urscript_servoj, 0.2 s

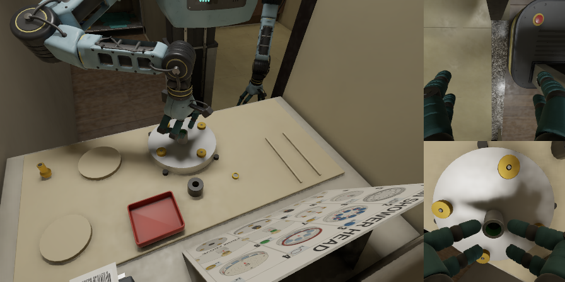R joints 44 60 -65 127 64 -90 114, 357 -206 872, 0 0 -100, 61 -79 0, 28, tips 19 -22 108, 19 22 109, -19 22 109, -19 -22 109. L joints -61 32 -14 98 5 -32 120, -1 310 578, 0 0 -100, 0 -100 0, 112, tips 19 66 131, 19 -66 131, -19 -66 131, -19 66 131. Torso joints 721. Base. Camera 818 -359 1358, -60 33 -73, 41 91 8
servoj([0.7766, 1.0464, -1.1325, 2.2093, 1.1110, -1.5740, 1.9907]) # right
rq_move(191) # right
set_thumb([0.019, -0.022, 0.108]) # right
set_index([0.019, 0.022, 0.109]) # right
set_middle([-0.019, 0.022, 0.109]) # right
set_ring([-0.019, -0.022, 0.109]) # right
servoj([-1.0571, 0.5669, -0.2392, 1.7036, 0.0953, -0.5643, 2.0988]) # left
rq_move(0) # left
set_thumb([0.019, 0.066, 0.131]) # left
set_index([0.019, -0.066, 0.131]) # left
set_middle([-0.019, -0.066, 0.131]) # left
set_ring([-0.019, 0.066, 0.131]) # left
set_torso([0.721])
set_base([0.000, 0.000, 0.0000])

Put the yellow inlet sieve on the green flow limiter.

servoj([0.8763, 0.8504, -1.1563, 2.0098, 1.1134, -1.6324, 1.9648]) # right
set_index([0.019, 0.022, 0.108]) # right
set_middle([-0.019, 0.023, 0.109]) # right
set_ring([-0.019, -0.023, 0.109]) # right
servoj([-1.0564, 0.5671, -0.2396, 1.7028, 0.0960, -0.5640, 2.0986]) # left
set_base([0.000, 0.000, 0.0004])
